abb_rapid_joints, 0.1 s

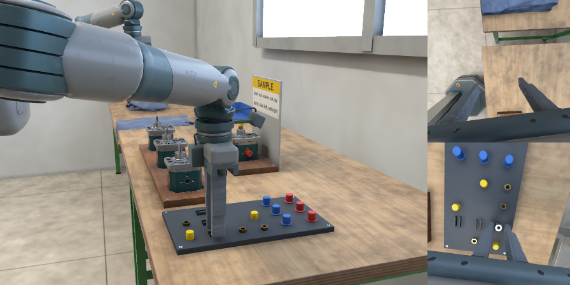R joints 94 72 -106 114 86 -78 -137, 500 -438 29, 0 0 -100, 0 -100 0, 26. L joints 105 81 -88 116 -80 105 -48, 449 492 214, 0 1 -100, 99 10 0, 95. Torso joints 721. Base. Camera 310 -1114 368, 26 93 -25, 96 -27 -1
T_ROB_R: MoveAbsJ [94.1,72.0,-106.0,114.3,86.0,-78.2,-137.2], vmax, fine, tool0;
T_ROB_R: g_MoveTo 25.7;
T_ROB_L: MoveAbsJ [105.5,80.8,-87.9,116.2,-80.4,104.7,-47.6], vmax, fine, tool0;
T_ROB_L: g_MoveTo 94.8;
Set_torso [721.1];
Set_base [0.0,0.0,0.0];

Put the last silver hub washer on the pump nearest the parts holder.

T_ROB_R: MoveAbsJ [94.1,72.0,-106.2,114.2,86.0,-78.2,-137.2], vmax, fine, tool0;
T_ROB_R: g_MoveTo 0.0;
Set_base [0.0,-0.2,0.0];
